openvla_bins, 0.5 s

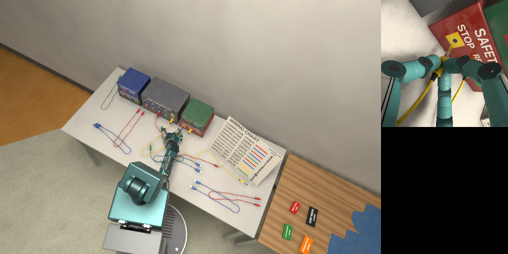R -81 39 1787, 41 -41 82, 90 4 -43, 8, tips 0 -15 152, 6 4 149, -12 7 152. Base. Camera 2449, 8 -46 -88

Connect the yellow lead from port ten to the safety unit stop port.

134 117 134 128 128 128 0 128 130 128 127 128 127 130 127 127 128 128 128
